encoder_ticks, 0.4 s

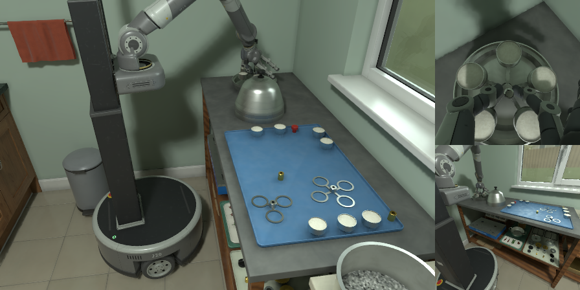R joints 4 49 26 96 -17 16 63, 715 244 876, 34 34 -88, 70 -72 0, 14, tips 0 -20 175, 30 126 156, 0 18 177, -30 126 156. Torso joints 779. Base. Camera -8 -1380 1508, 25 81 -54, 95 -30 -2
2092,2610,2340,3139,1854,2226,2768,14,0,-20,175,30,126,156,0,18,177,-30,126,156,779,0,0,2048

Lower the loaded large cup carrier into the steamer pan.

2085,2629,2330,3137,1857,2205,2772,0,0,1,166,30,126,156,0,-14,161,-30,126,156,780,0,0,2048
